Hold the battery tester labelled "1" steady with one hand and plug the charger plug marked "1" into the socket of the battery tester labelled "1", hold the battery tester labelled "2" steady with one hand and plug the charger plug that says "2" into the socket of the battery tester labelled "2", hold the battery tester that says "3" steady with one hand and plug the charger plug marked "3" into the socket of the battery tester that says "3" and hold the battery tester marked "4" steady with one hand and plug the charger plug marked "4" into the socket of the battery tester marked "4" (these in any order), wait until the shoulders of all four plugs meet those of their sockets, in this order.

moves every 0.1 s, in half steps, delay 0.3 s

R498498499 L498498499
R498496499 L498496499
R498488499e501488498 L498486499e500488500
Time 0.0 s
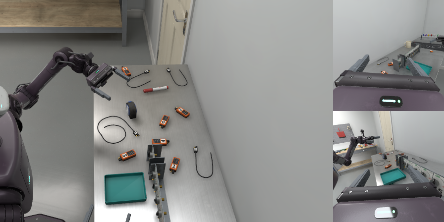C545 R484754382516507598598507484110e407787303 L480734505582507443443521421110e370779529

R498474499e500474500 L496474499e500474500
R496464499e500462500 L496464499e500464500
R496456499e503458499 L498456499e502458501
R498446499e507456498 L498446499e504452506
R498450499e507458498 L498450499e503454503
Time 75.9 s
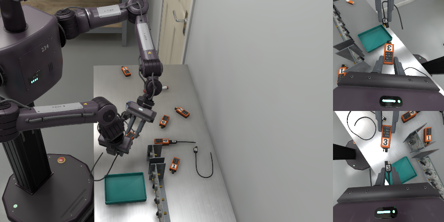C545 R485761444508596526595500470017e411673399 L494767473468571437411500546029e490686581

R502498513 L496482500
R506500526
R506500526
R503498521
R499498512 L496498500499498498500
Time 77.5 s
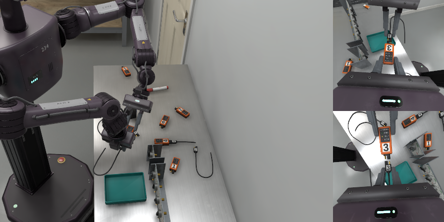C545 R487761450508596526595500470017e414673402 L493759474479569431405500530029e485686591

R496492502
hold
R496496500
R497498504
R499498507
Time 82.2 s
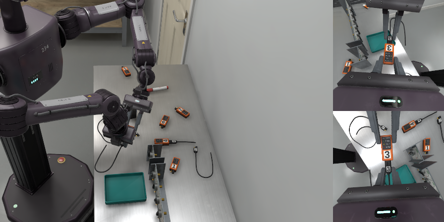C545 R488760454509596527596499471017e415672403 L493759473478570432405500530029e485687591

hold
R496498500 L497498499
hold
R496498500500500500517
hold
hold
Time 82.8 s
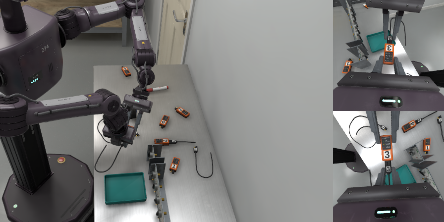C545 R488760454509596526596499471017e416672404 L493759474479570432405500530029e485687591

hold
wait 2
R497496499
R496482495
R495464489
R492448484
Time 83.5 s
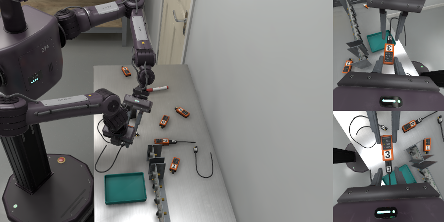C545 R487760454509596526596499471034e416672404 L493759474479570431404500530029e485687591

R489440483 L496496502
R491454486 L498486519503492501500
R495474494 L501474539508484503500
R496482495 L504464558513478505500e470486539
R496480495 L504460572518472505500
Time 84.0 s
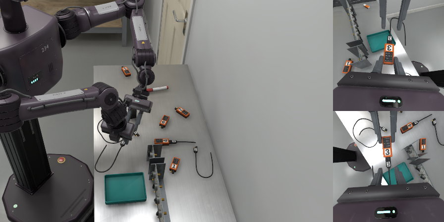C545 R486749451509596526596499471034e412667403 L493759474479570431404500530029e485687591

R495478494 L505460580517468503500
R495478494 L508464581517468503500
R495478494 L509468582515468504500
R497478493 L510470584515466504500
R497480493 L510474584514466502500
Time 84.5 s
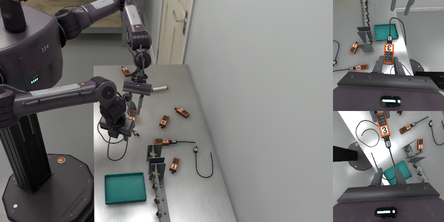C545 R486743450509596526596499471034e410664403 L495750490492577437400495506029e474686605

R495480494 L510476586512466501500
R495482494 L510478589512464501500
R496484495 L510482589512464501500
L511486588511466499500
L511488588508466498500
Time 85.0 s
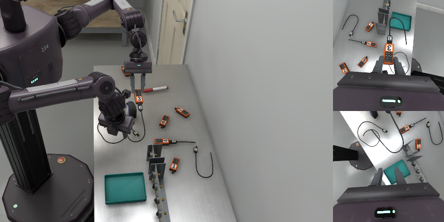C545 R485738448509596526596499471034e408662403 L499743514509584447404493474029e460694617

L510490586508466498500e453518518
L510494584507466497500e447498519
L509498587507466497500e433486523
L508500590505464496500e432482520
L510502589504464494500e426482516
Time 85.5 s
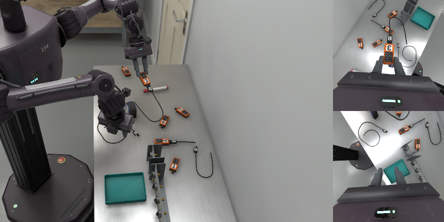C545 R485736448509596526596499471034e408661403 L502739540526588461419498441029e443702624

L510506590503464492500e419472512
L508512590503464492500e415462508
L507518588503464492500e420462501
Re501498502 L506520586500466491500
L506524586499466489500e433500495
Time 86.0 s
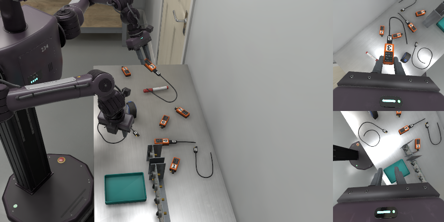C545 R485736448509596526596499471034e408661403 L505740563540588474441503419029e425697628

L505532584498464487500e440512491
L501542580498466487500e444516489
Re504504503 L498546574498466486500e447520486
L497550568496466487500e453526485
L496558562495466485500e456528483
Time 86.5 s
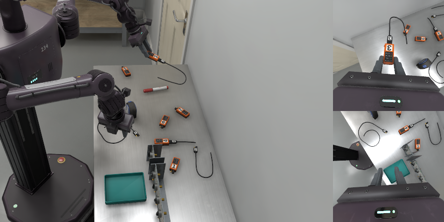C545 R485736448509596526596499471034e408661403 L508747587554584490472507404029e404693627

L495566554497468484500e463506489
L490572545496470482500e473488491
L488574535494470483500e493480499
L485578525496478487500e518476509
L483582515498488492500e542468518
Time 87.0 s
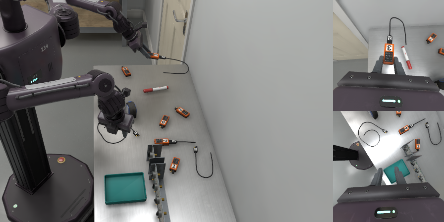C545 R485736448509596526596499471034e408661403 L508765607566575508507504400029e390697622

L483572506e556474520
L485558501e554486516
L487548495e552488515
R495498498 L487540495e553490512
L489532496e543494510
